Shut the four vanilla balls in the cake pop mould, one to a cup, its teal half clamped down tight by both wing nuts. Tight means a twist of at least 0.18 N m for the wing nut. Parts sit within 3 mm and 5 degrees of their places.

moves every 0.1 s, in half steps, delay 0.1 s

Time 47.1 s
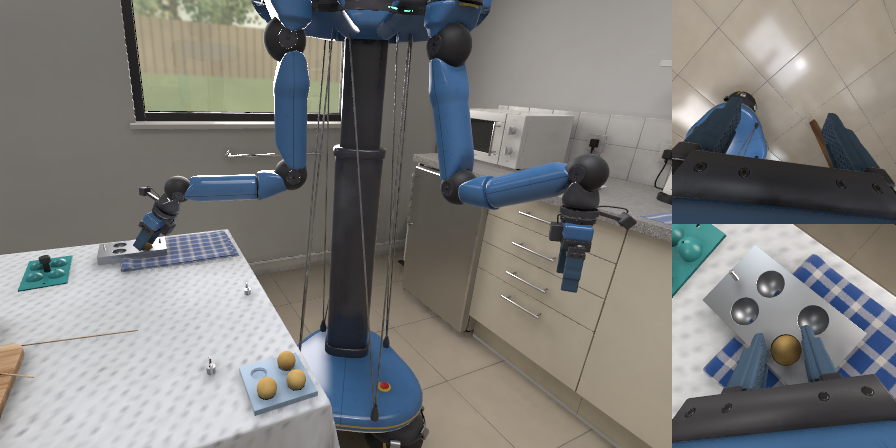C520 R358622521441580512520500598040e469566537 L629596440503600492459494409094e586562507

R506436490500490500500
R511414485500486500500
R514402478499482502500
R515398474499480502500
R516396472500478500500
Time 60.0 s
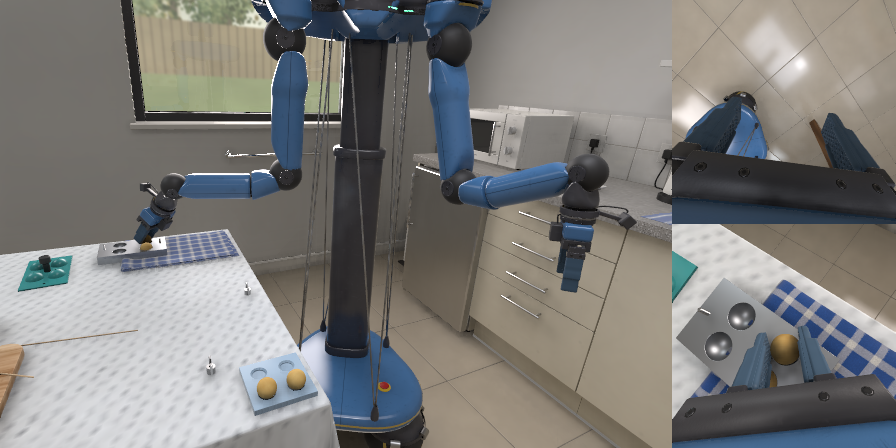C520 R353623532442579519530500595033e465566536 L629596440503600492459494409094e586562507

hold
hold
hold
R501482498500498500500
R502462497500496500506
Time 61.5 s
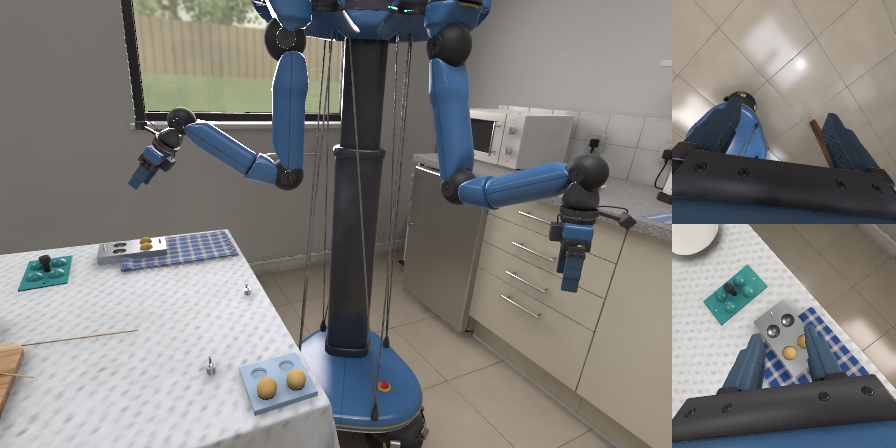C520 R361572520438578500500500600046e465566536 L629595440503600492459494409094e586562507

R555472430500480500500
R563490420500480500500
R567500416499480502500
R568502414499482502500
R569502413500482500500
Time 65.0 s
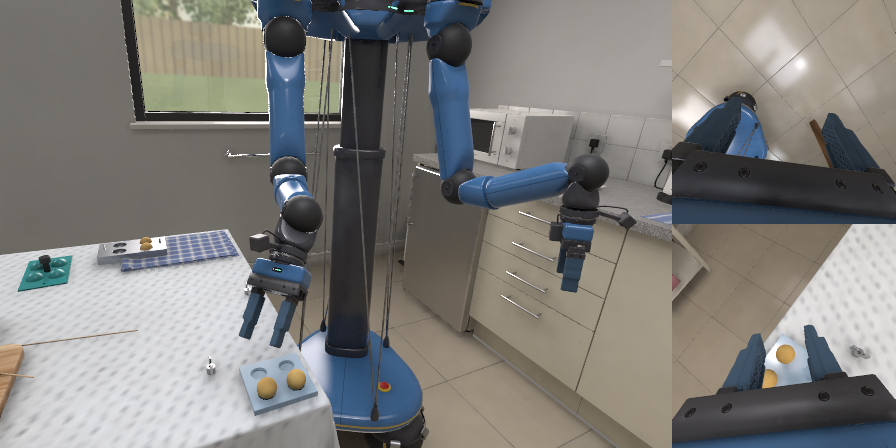C520 R476607383480574436404499529046e472558499 L629596440503600492459494409094e586562507

R506546494501492498500
R504522497500496500500
hold
hold
R499500502
hold
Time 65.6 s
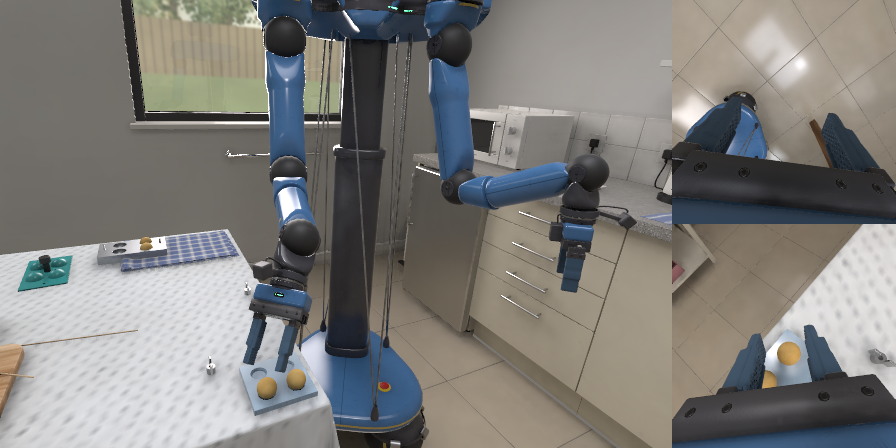C520 R477613382482574435403500526046e472558498 L629596440503600492459494409094e586562507

hold
hold
R500514500
R500532500
R500542500
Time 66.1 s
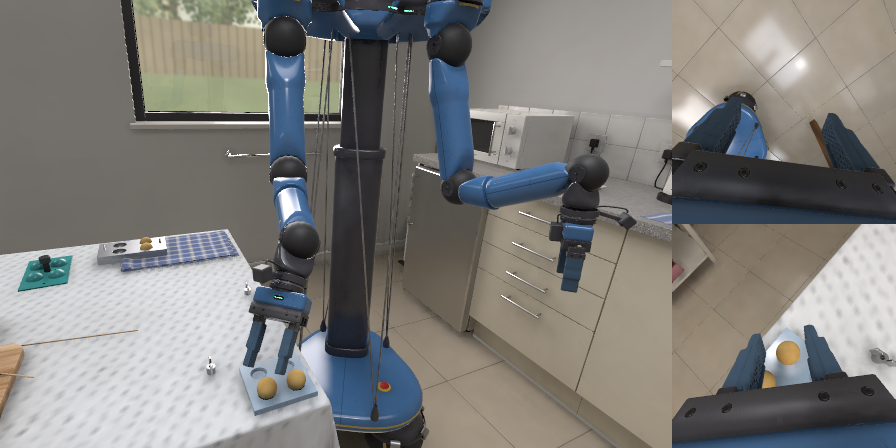C520 R477617382482574435403500526046e472557497 L629596440503600492459494409094e586562507

R500544500
R500534500
R502520501
R502508501
hold
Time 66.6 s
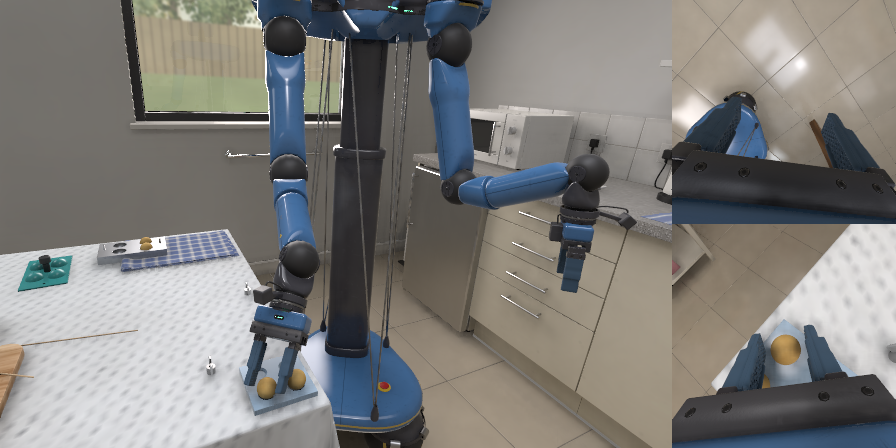C520 R477625382482574435403500526046e472556495 L629596440503600492459494409094e586562507

hold
R500500500500500500485
hold
hold
hold
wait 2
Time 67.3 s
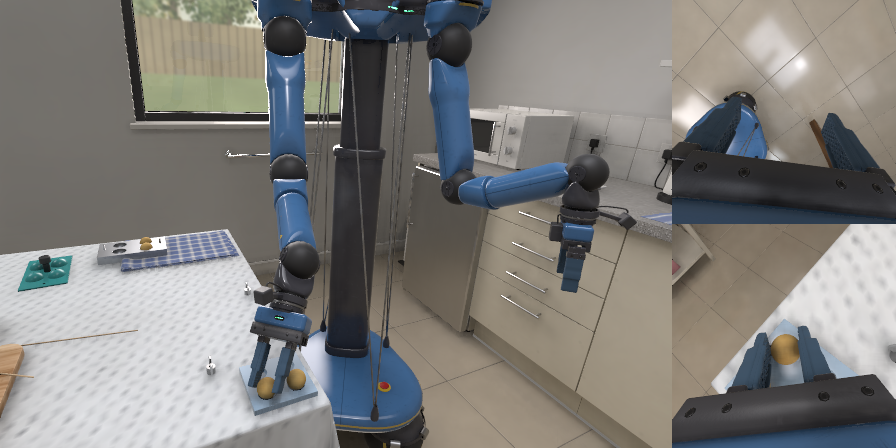C520 R477625382482574435403500526033e472556495 L629596440503600492459494409094e586562507

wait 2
R499482502
R499464502
R500444500
R500432500
R500440500
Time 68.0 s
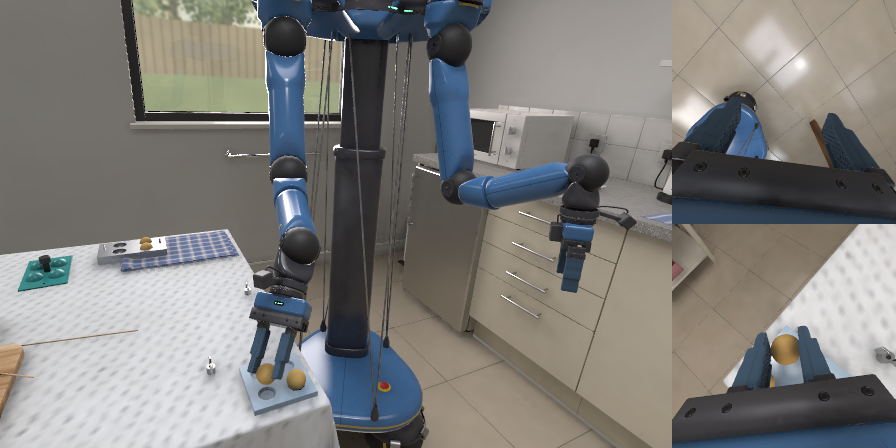C520 R477614382482574435403500526033e472558498 L629596440503600492459494409094e586562507

R498458499
R499478497
R501492498
R500498500
hold
R498500503
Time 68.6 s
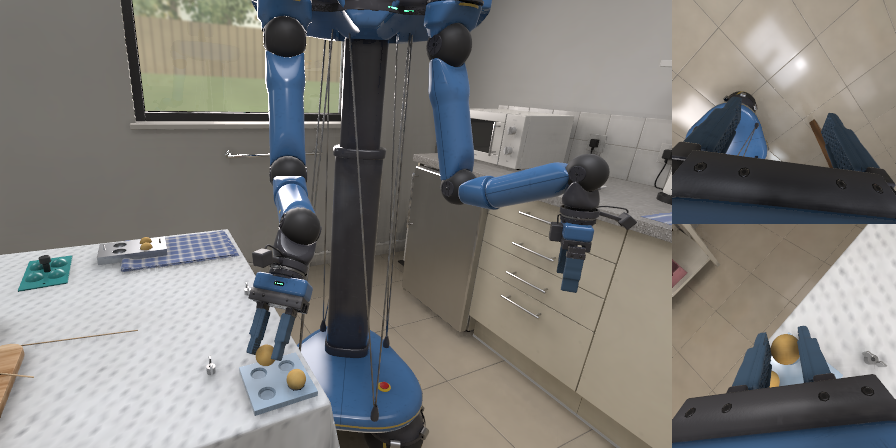C520 R477608382482574435403500526033e472558499 L629596440503600492459494409094e586562507

R489500512500504500500
R473500524500508500500
R452500544501514498500
R435500560501520498500
R424502570500524500500
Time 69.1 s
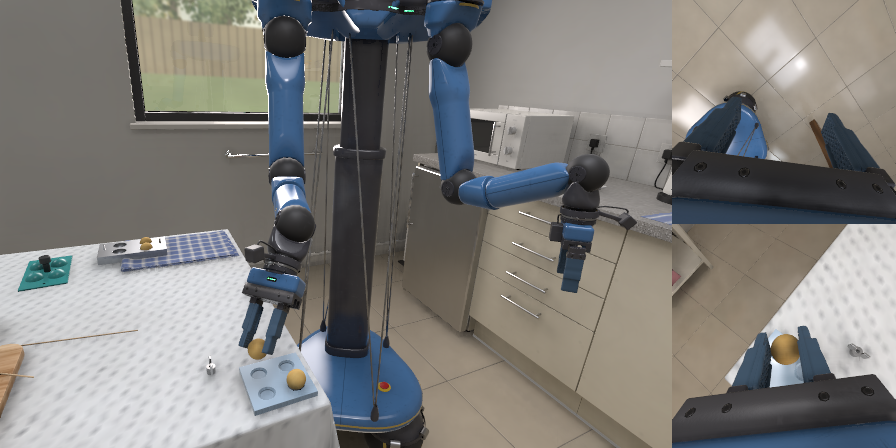C520 R469608389478574437406500534033e469562507 L629596439503600492459494409094e586562507

R420502574500524500500
R420502574502524501500
R421502575502526501500
R421502575500526500500
R420502574500524500500
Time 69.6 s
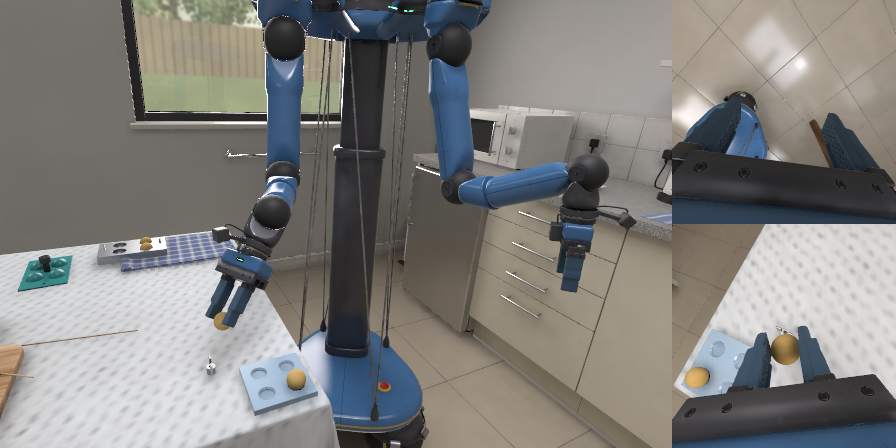C520 R447608410464575444416500555033e464565524 L629596440503600492459494409094e586562507

R419502576502524501500
R420502577502526501500
R421502575502526501500
R421502575500526500500
R421500575500526500500
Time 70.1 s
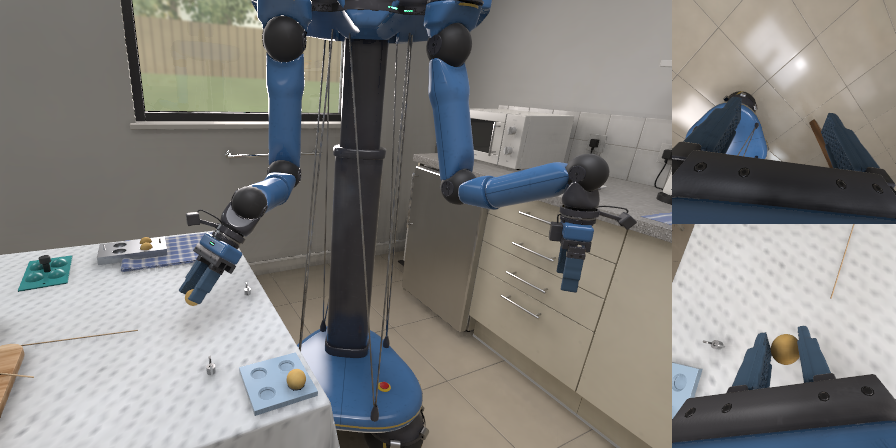C520 R425609431452575455431500573033e465566538 L629596440503600492459494409094e586562507

R420500577502524501500
R420502577502524501500
R420502577500526500500
R421502575500526500500
R421502575502524501500
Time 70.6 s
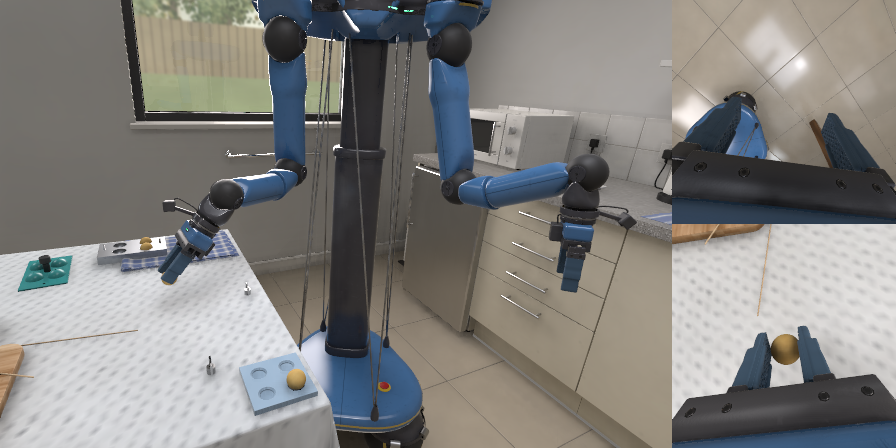C520 R403609452444576467450501587033e469566545 L629596440503600492459494409094e586562507

R421502575503524499500
R422500578501526498500
R422500578500526500500
R421502575502526501500
R421502575502524501500
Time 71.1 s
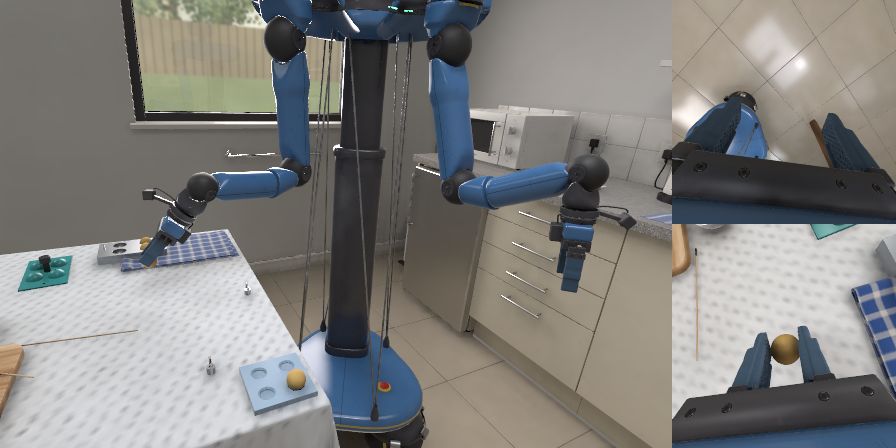C520 R382610474439577482472501596033e471566543 L629596440503600492459494409094e586562507

R421500575502524501500
R420500577500526500500
R422500578500526500500
R423502576503524499500
R424504574503524499500
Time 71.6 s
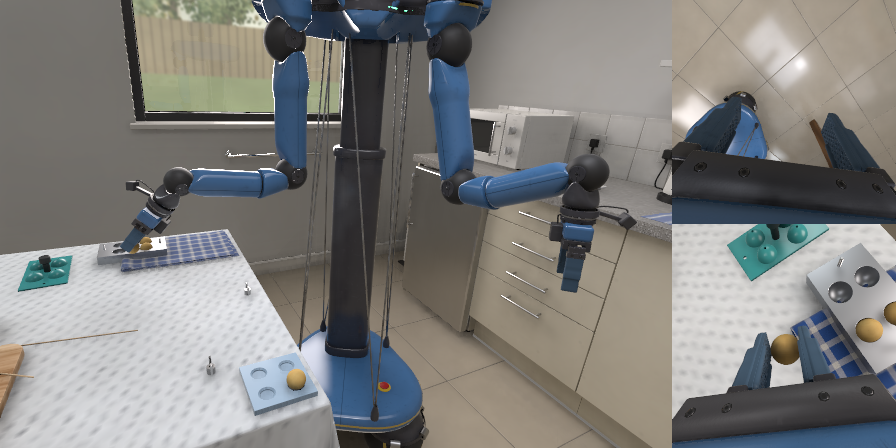C520 R360611495437577496495501600033e466566536 L629596440503600492459494409094e586562507

R425508573500524500500
R432512565500522500500
R449512550500518500500
R466508532502512501500
R483504514
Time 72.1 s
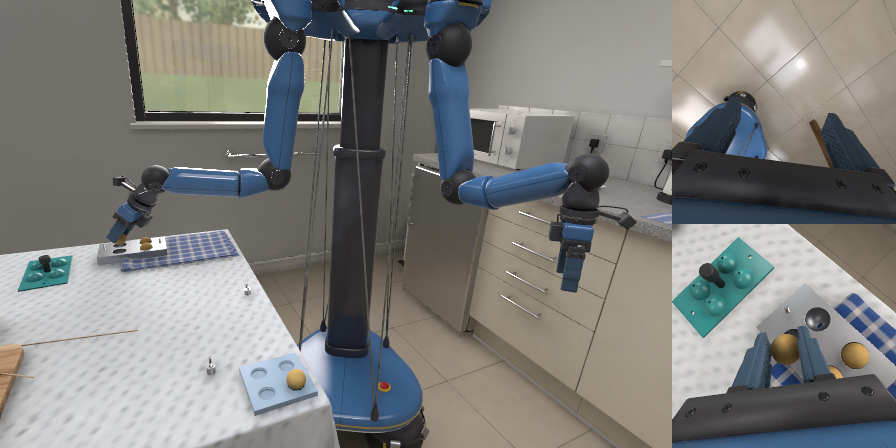C520 R344614512438578509514500599033e455566532 L629595440503600492459494409094e586562507

R495500504
hold
hold
hold
R498514499
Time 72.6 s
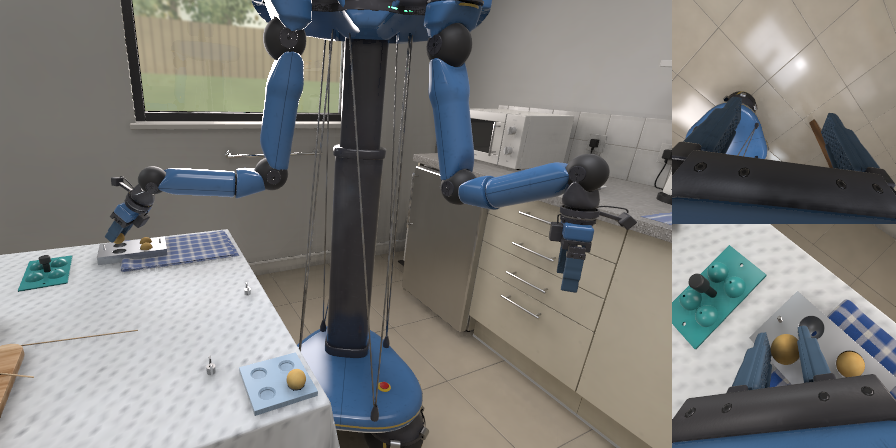C520 R342614513438578510516500599033e455566532 L629596440503600492459494409094e586562507

R498526499
R500532500
R501534498
R500526500
R500512500500500500507
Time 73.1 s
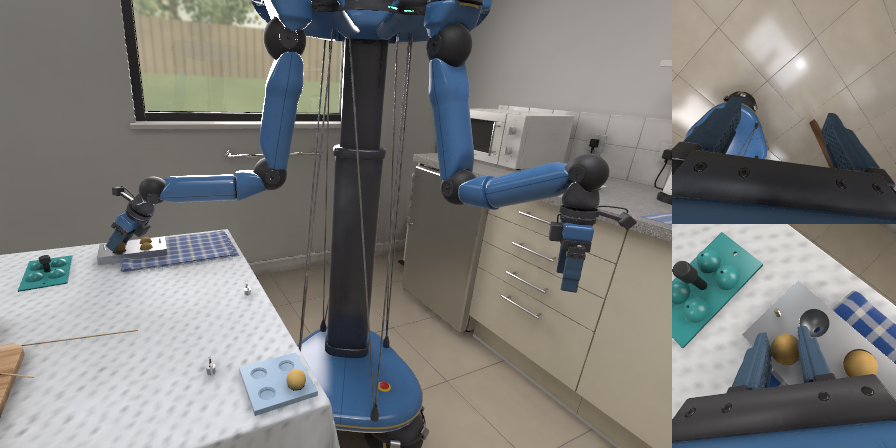C520 R342622513438578510516500599033e454565532 L629596440503600492459494409094e586562507

R500504500
hold
hold
hold
hold
R503484499500498500500
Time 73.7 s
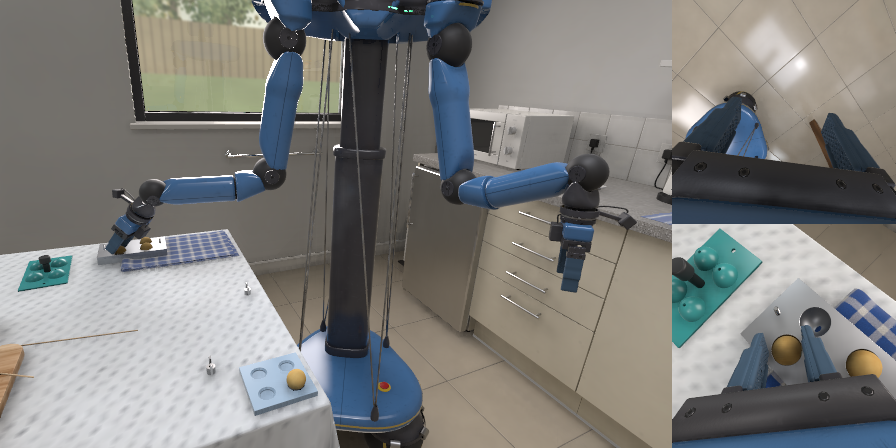C520 R342622513438578510516500599040e454565532 L629596440503600492459494409094e586562507

R505464496500496500506
R512438491500492500500
R519416483500486500500
R525404475500480500500
R531402469500478500500
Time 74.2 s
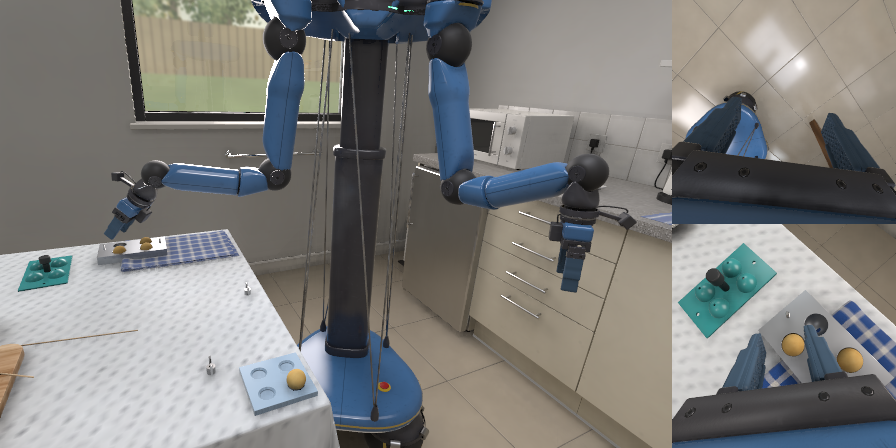C520 R346604509437577503505500600046e458566533 L629596440503600492459494409094e586562507

R542418462500478500500
R552438451500478500500
R565464440500478500500
R576484433499476502500
R584496428499476502500
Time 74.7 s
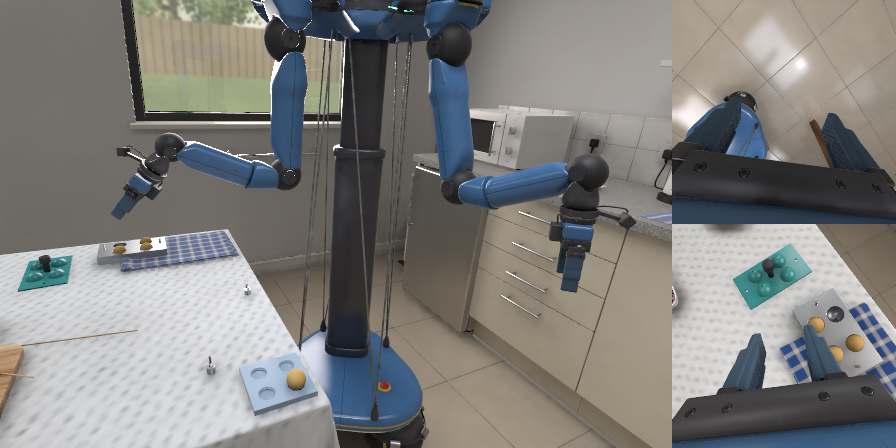C520 R362589495437577490484499599046e467566537 L629596440503600492459494409094e586562507

R586500424498478499500
R586502424498478499500
R585502426500476500500
R588502425500476500500
R588502425498478499500
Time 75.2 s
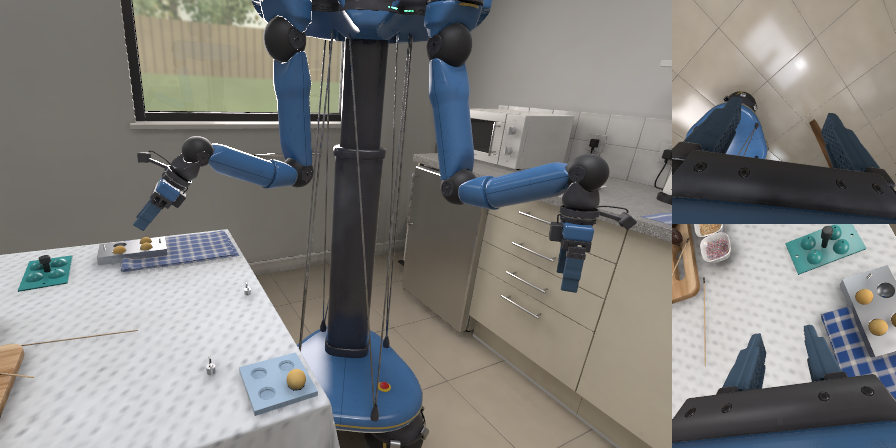C520 R386589474440576477463499593046e473565545 L629596440503600492459494409094e586562507

R586502424498478499500
R588502425498476499500
R588502425500476500500
R588500425500478500500
R589500423498478499500
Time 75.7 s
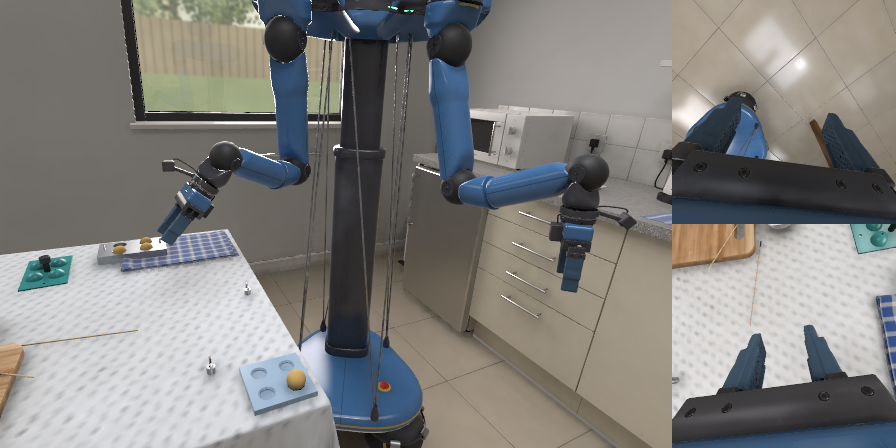C520 R410589454445576465445499583046e468565547 L629596440503600492459494409094e586562507

R589502423498476499500
R588502425498476499500
R588500425498476499500
R589500426498476499500
R590502424500478500500
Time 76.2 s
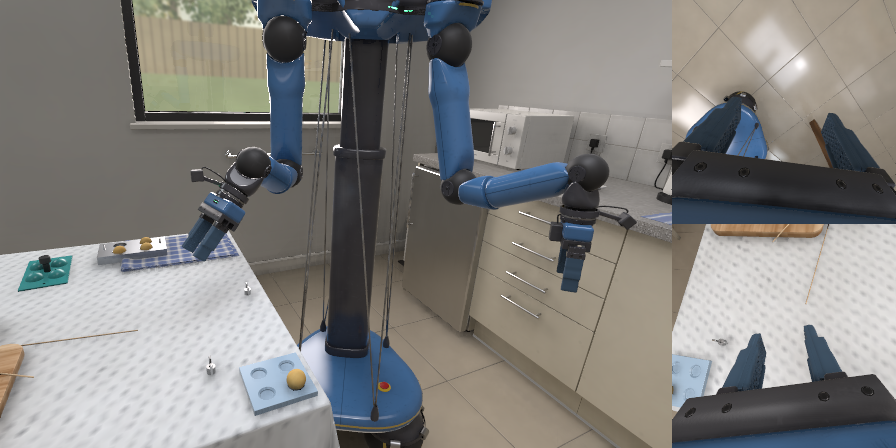C520 R434589434454575453428500569046e464566539 L629596440503600492459494409094e586562507

R590502424500478500500
R590500424498476499500
R589500426498476499500
R589500426498476499500
R589500426498476499500
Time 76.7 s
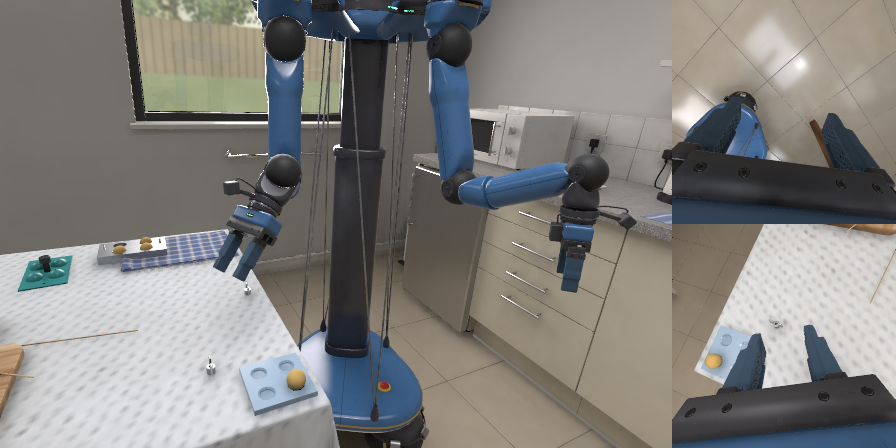C520 R458589414465575444415499552046e466565523 L629596440503600492459494409094e586562507

R589500426500478500500
R586506429500478500500
R580516435498476499500
R569540447499476497500
R556564458499478497500
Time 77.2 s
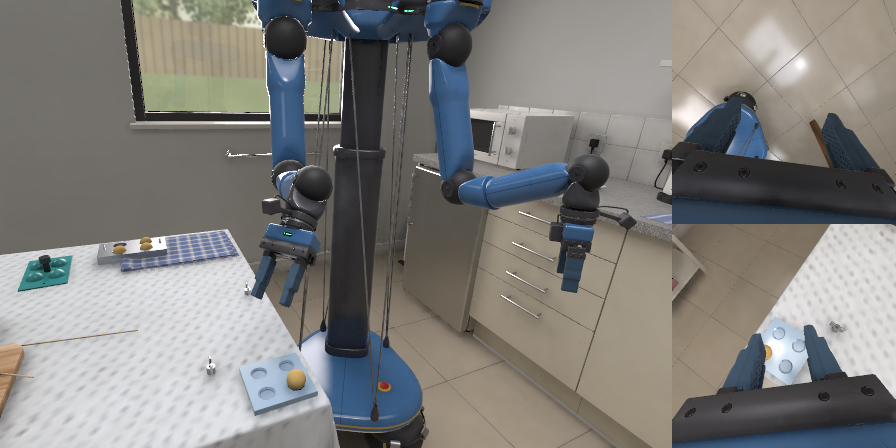C520 R481594395478575438406500533046e472562508 L629596440503600492459494409094e586562507

R544580467498478499500
R535586474498478499500
R524568481500484500500
R515546490500490500500
R507522495
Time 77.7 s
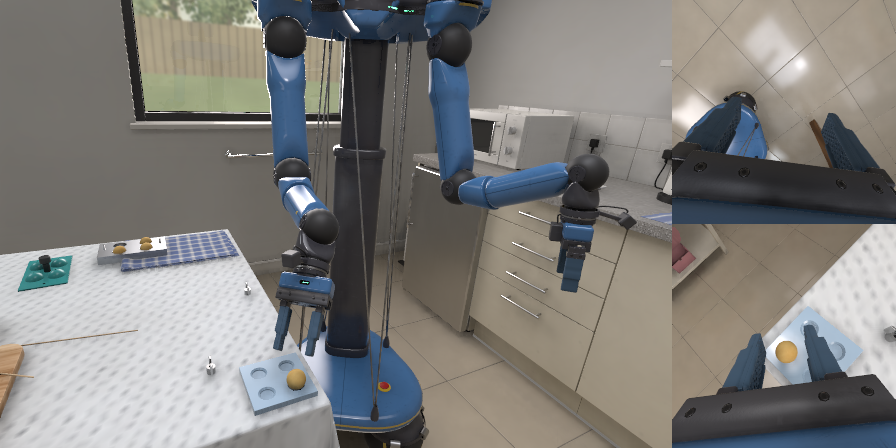C520 R489613389488575435402500518046e474560503 L629596440503600492459494409094e586562507

hold
hold
hold
hold
hold
R500516500
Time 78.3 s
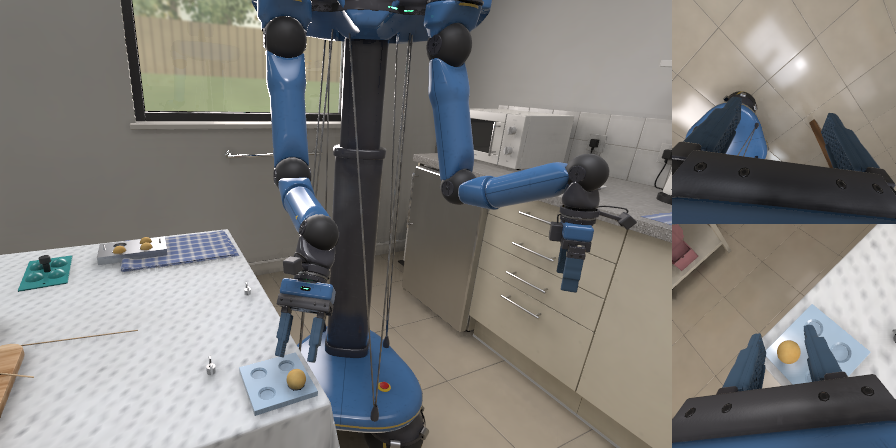C520 R489613389488575434402500517046e474560503 L629596440503600492459494409094e586562507

R500532500
R499542497
R499544497
R500534500
R500518500
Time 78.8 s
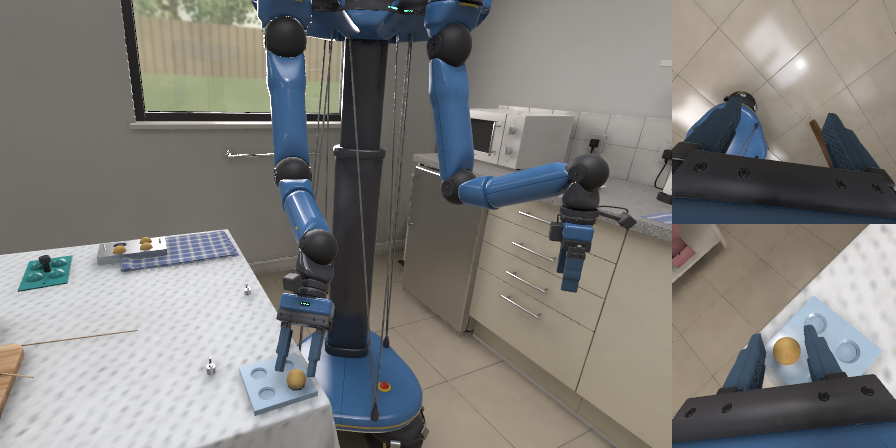C520 R489623388488575435402500518046e474559501 L629596440503600492459494409094e586562507

R500508500
hold
hold
R501498503500500500485
hold
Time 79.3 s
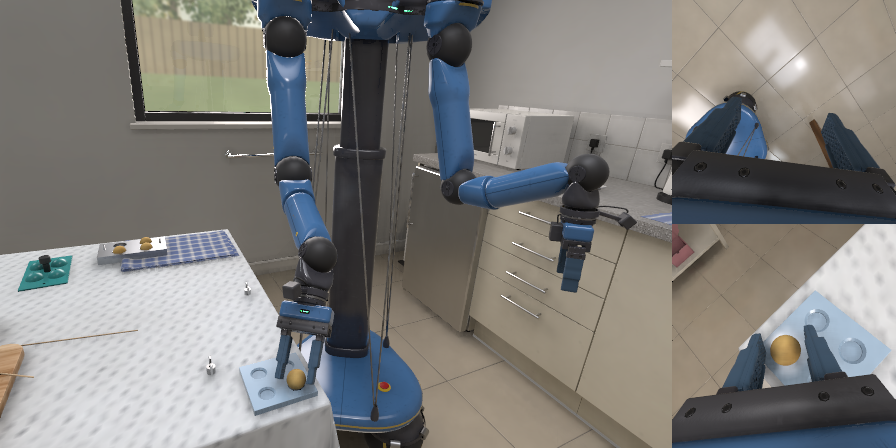C520 R489625388488575434402500517046e474558500 L629596440503600492459494409094e586562507

R500500500
hold
hold
hold
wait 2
R500482500
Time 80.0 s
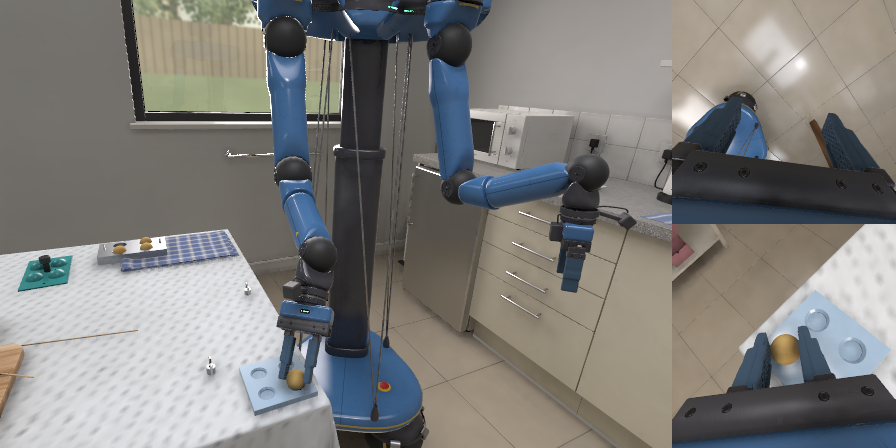C520 R489625388488575434402500517033e474558500 L629596440503600492459494409094e586562507

R500464500
R500444500
R500432500
R500440500
R500458500
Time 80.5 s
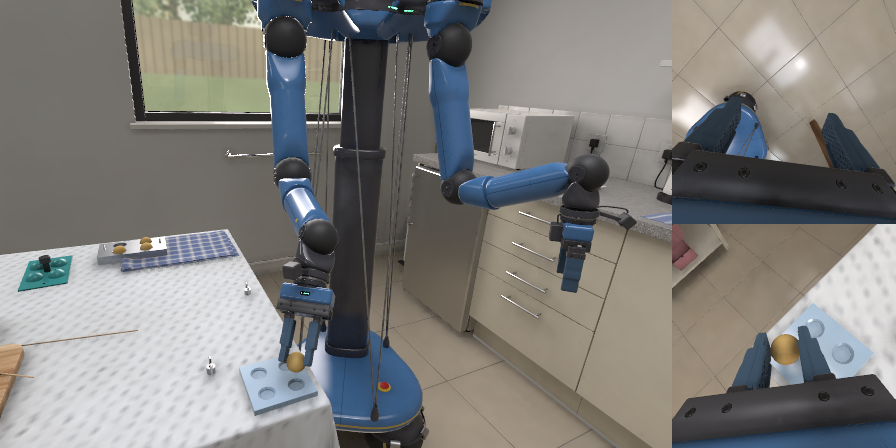C520 R489612388488574434402500517033e474560503 L629596440503600492459494409094e586562507

R500478500
hold
hold
R483500509500504500500
R466500520500508500500
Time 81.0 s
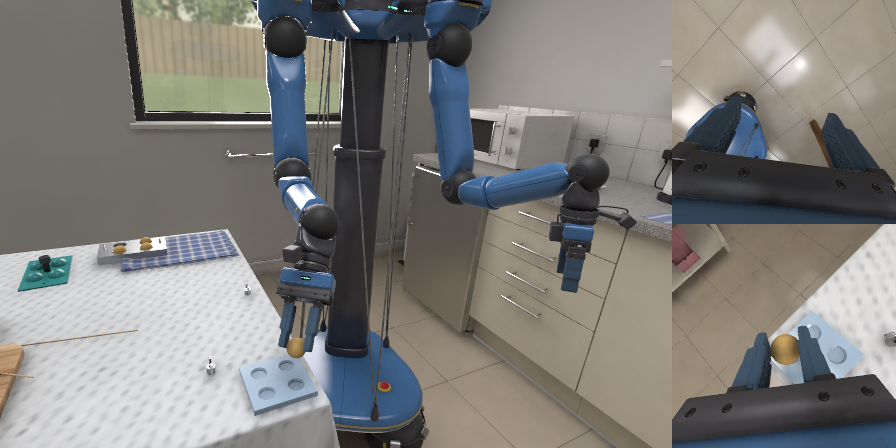C520 R489608388488575434402500518033e473560504 L629596440503600492459494409094e586562507

R444500535500514500500
R424502547500520500500
R410504555500524500500
R405502559500526500500
R404502561500528500500
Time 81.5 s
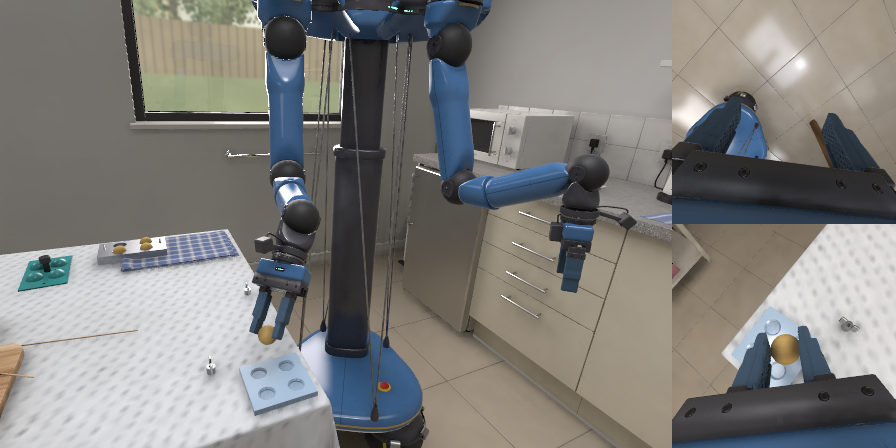C520 R470609400477575438406500534033e467564517 L629596440503600492459494409094e586562507

R404504561500526500500
R406504562502526501500
R406502562502528501500
R406502562500528500500
R407504565500526500500
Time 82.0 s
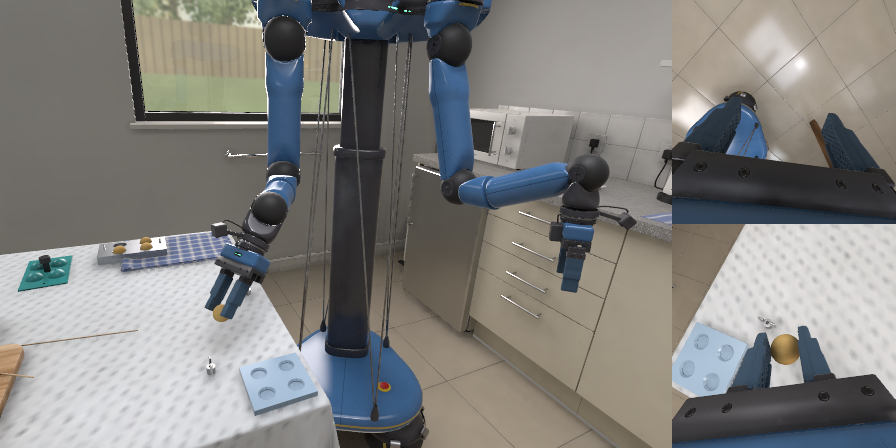C520 R443609417463575446418500557033e464566530 L629596440503600492459494409094e586562507

R410502567502526501500
R411502569502526501500
R413502573502526501500
R415502574500526500500
R415500574500526500500
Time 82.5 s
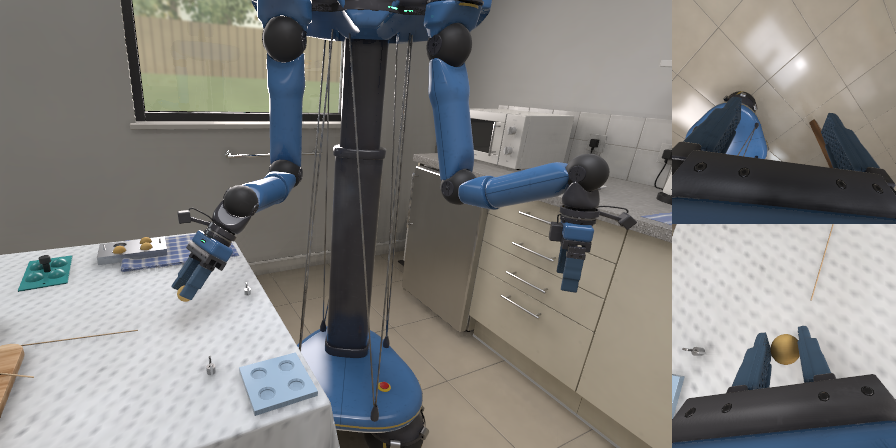C520 R419610436451576457434500575033e465566541 L629596440503600492459494409094e586562507

R415500574502528501500
R415500574502528501500
R416502577502526501500
R417502575502526501500
R417500575499526502500
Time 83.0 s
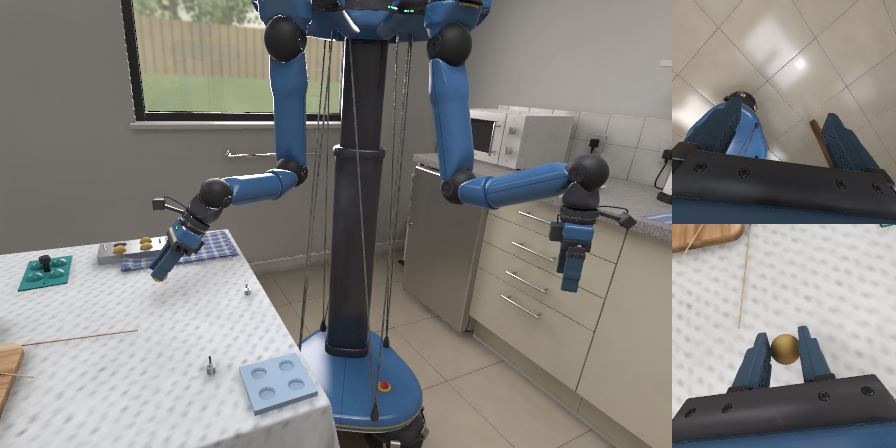C520 R395611457443577471455500589033e469566543 L629596440503600492459494409094e586562507

R418500578499526502500
R421500580502526501500
R423500581502528501500
R424500583500528500500
R427500585500526500500
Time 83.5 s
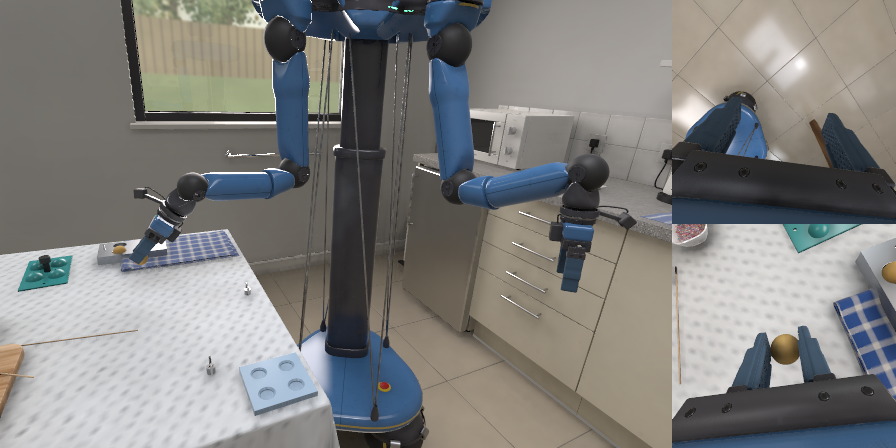C520 R373611479437576486479500598033e470566540 L629596440503600492459494409094e586562507

R426500587502526501500
R426498587502526501500
R427498585501526498500
R427500585501526498500
R427502585502526501500
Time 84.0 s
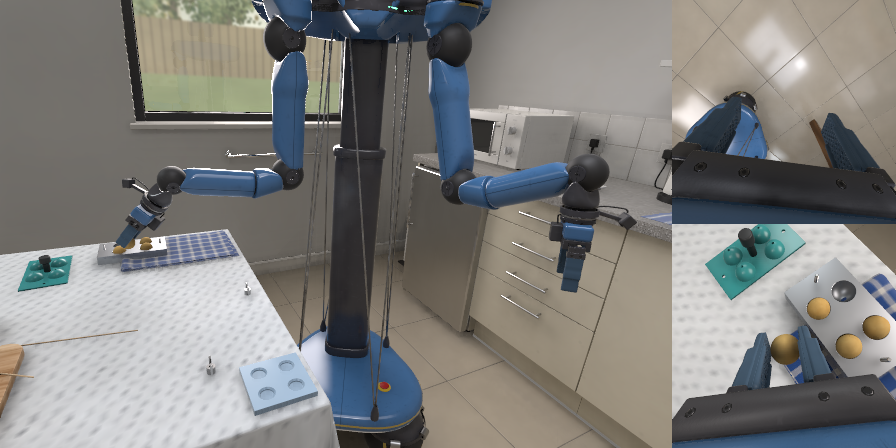C520 R353611503437577501503501600033e462566535 L629596440503600492459494409094e586562507

R432506581502526501500
R438510573500524500500
R454510557500518500500
R471508536502512501500
R486504517502506501500
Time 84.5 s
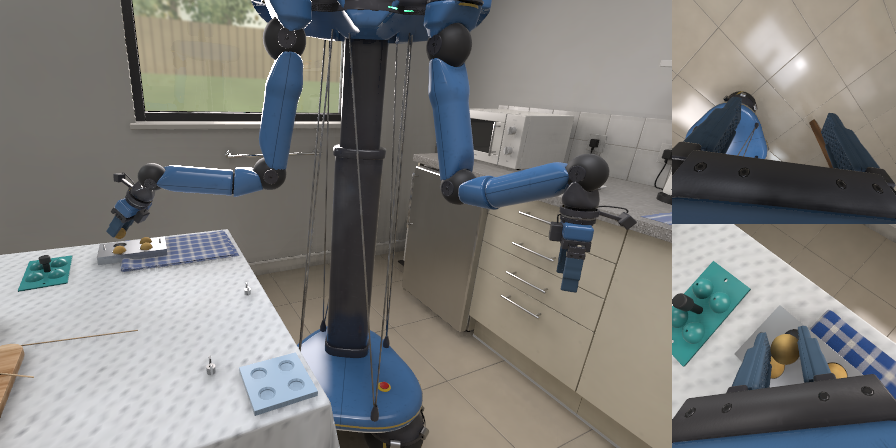C520 R338613523438577514523500597033e451565532 L629595440503600492459494409094e586562507

hold
R498498499
hold
hold
hold
R500514500
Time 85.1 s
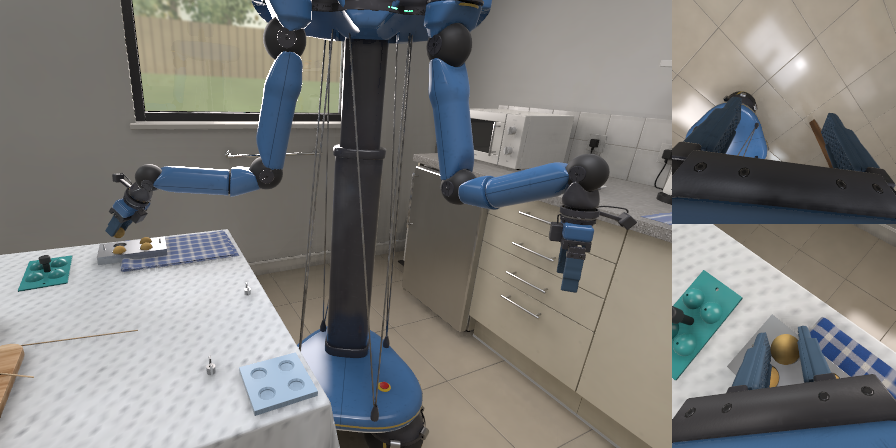C520 R337614524438577516525500597033e451565532 L629596440503600492459494409094e586562507

R500526500
R500534500
R498534499
R500524500
R502514501500500500507
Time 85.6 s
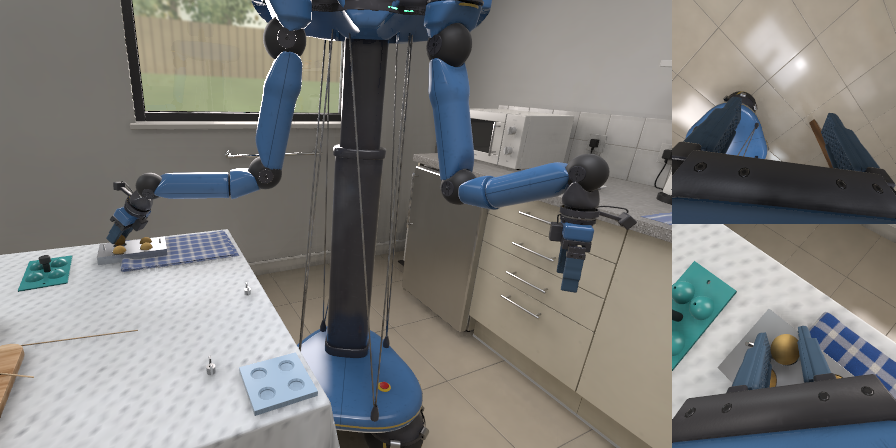C520 R336621524438577516525500597033e450565532 L629596440503600492459494409094e586562507

hold
hold
hold
hold
hold
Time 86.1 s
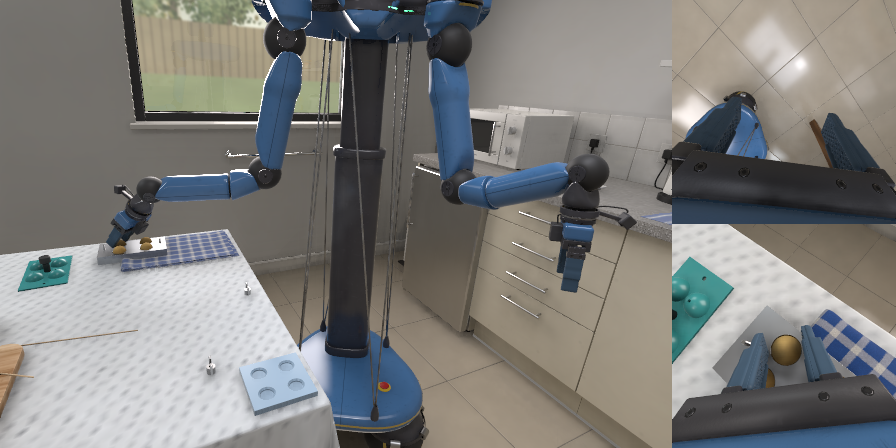C520 R337623524438577516525500597040e450565532 L629596440503600492459494409094e586562507

R497488496500498500500
R492476489500496500508
R477468471500490500500
R462468454500484500500
R446476436500480500500
